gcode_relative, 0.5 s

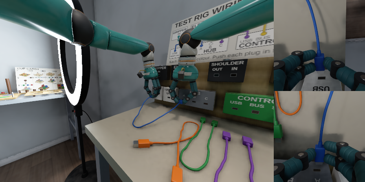R 614 9 69, 13 4 -99, 18 98 7, 10, tips 0 -13 144, 12 15 146, -12 13 146. L 670 150 70, 6 -13 -99, 52 85 -8, 10, tips 0 14 145, 12 -14 146, -12 -12 146. Base. Head 23 9. Camera 182 36 171, 91 39 -16, 39 -92 0

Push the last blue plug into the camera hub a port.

T1 G91 G1 X3.7 Y-1.0 Z0.9 A-2.3 B0.0 C-2.3 S0.0
T2 G91 G1 X5.1 Y-3.7 Z1.5 A0.6 B0.3 C1.3 S0.0
